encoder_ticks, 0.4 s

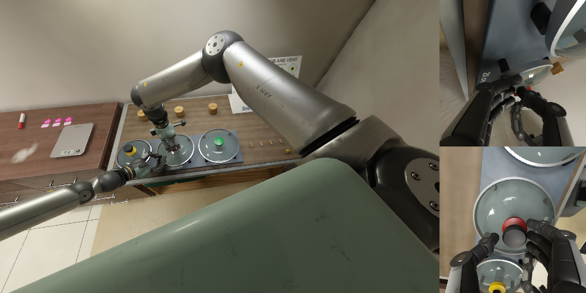R joints 96 -8 -126 67 -57 19 -15, 567 46 118, 1 0 -100, -100 -6 -1, 48, tips 0 -33 145, 23 32 147, 0 32 147, -23 31 147. L joints 68 57 -118 105 4 0 -59, 514 123 80, 41 -71 -58, 89 18 42, 1, tips 0 15 142, 23 6 142, 0 -3 145, -23 -1 146. Torso joints 824. Base. Camera 114 -24 737, 47 -20 -86, -38 -92 0
3140,1961,609,2806,1402,2265,1876,48,0,-33,145,23,32,147,0,32,147,-23,31,147,2823,2696,710,3243,2095,2052,1380,1,0,15,142,23,6,142,0,-3,145,-23,-1,146,824,0,0,2048

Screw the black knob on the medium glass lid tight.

3142,1957,610,2807,1398,2266,1300,48,0,-33,145,23,32,147,0,32,147,-23,31,146,2822,2692,710,3240,2095,2052,1382,0,0,-3,135,23,8,141,0,6,142,-23,8,141,823,0,0,2048
